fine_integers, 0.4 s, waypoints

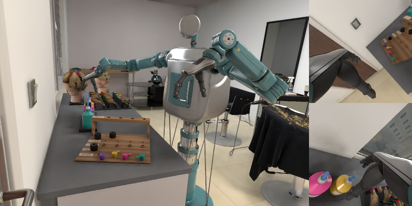R 510 -521 199, 5 -5 -100, 64 -77 7, 96, tips 15 -11 123, 23 104 125, 6 98 126. L 438 381 339, 0 0 -100, -97 26 0, 96, tips 15 12 123, 21 -106 124, 4 -106 125. Base. Camera 976 883 476, -58 -78 -24, -81 59 6
51014,-52086,19926,28961,10429,447,9600,1477,-1064,12348,2319,10411,12486,555,9764,12605,43809,38060,33856,-19129,24919,16,9600,1516,1197,12310,2121,-10564,12425,412,-10618,12530,0,0,0

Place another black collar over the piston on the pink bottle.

51011,-52086,20325,28937,10491,459,9600,1479,-750,12416,2371,10269,12533,601,10314,12536,43814,38062,33866,-19131,24919,18,9600,1516,1193,12311,2122,-10561,12426,412,-10614,12531,1,0,0
